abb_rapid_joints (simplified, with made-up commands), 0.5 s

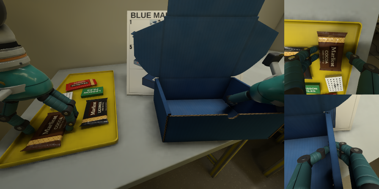R joints 55 69 -67 125 -155 67 -13, 488 -243 848, 65 0 -76, 6 -100 6, 3, tips 0 -12 143, 12 8 146, -12 8 146. L joints 106 73 -122 127 81 -50 3, 345 254 840, 0 -1 -100, -34 94 -1, 72, tips 0 46 145, 12 -44 146, -12 -43 146. Torso joints 474. Base. Head 7 33. Camera 196 11 1046, 83 10 -55, 12 -99 0
T_ROB_R: MoveAbsJ [55.1,69.2,-66.9,125.0,-154.7,67.3,-12.8], v10, fine, tool0;
T_ROB_R: g_MoveTo 3.4;
T_ROB_R: Set_thumb [0.0,-12.3,143.3];
T_ROB_R: Set_index [11.5,8.1,145.5];
T_ROB_R: Set_middle [-11.5,8.5,145.8];
T_ROB_L: MoveAbsJ [106.3,72.9,-122.0,127.0,81.2,-49.8,3.3], v10, fine, tool0;
T_ROB_L: g_MoveTo 72.3;
T_ROB_L: Set_thumb [0.0,46.0,145.3];
T_ROB_L: Set_index [11.5,-43.6,146.2];
T_ROB_L: Set_middle [-11.5,-43.1,146.2];
Set_torso [474.2];
Set_base [0.0,0.0,0.0];
Set_head [7.0,33.2];

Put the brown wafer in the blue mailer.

T_ROB_R: MoveAbsJ [55.1,69.4,-66.7,125.2,-155.1,67.1,-12.6], v10, fine, tool0;
T_ROB_R: g_MoveTo 0.0;
T_ROB_R: Set_thumb [0.0,4.6,135.0];
T_ROB_R: Set_index [11.5,-7.4,137.7];
T_ROB_R: Set_middle [-11.5,-8.7,137.0];
T_ROB_L: MoveAbsJ [106.3,72.7,-122.1,126.9,81.2,-50.1,3.4], v10, fine, tool0;
T_ROB_L: g_MoveTo 50.8;
T_ROB_L: Set_thumb [0.0,39.2,145.3];
T_ROB_L: Set_index [11.5,-36.9,146.3];
T_ROB_L: Set_middle [-11.5,-36.8,146.3];
Set_base [0.0,-0.3,0.0];
